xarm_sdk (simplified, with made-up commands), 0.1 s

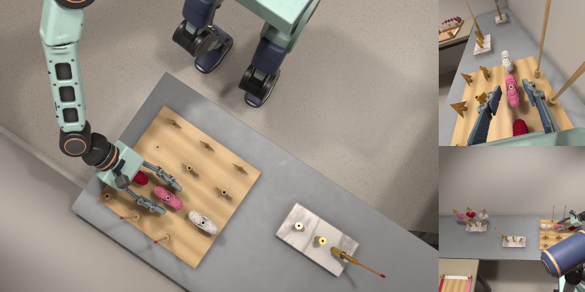R 564 138 840, 0 77 -64, 100 0 0, 56. Base. Camera 516 261 2158, -10 -6 -99, -57 82 0
arm.set_servo_cartesian([563.7, 137.8, 839.9, -179.6, -49.9, 89.7])
arm.set_gripper_position(348)
base.move(0.0, 0.0, 0.0)

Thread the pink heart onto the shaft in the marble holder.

arm.set_servo_cartesian([563.3, 140.0, 828.9, -179.7, -49.9, 89.8])
